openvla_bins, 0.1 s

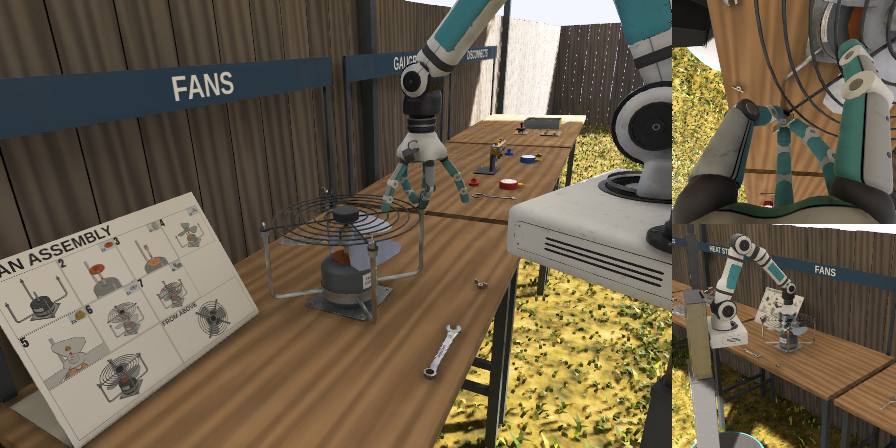R 189 -56 1005, 6 93 35, -19 -33 92, 16, tips 0 -16 146, 90 -30 145, 9 13 146, -10 14 146, -89 -29 145. Base. Camera 526, -6 -94 -35

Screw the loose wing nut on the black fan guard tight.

128 128 128 128 128 128 52 128 127 128 131 127 126 129 129 128 127 129 128 126 127 126 128 128 128
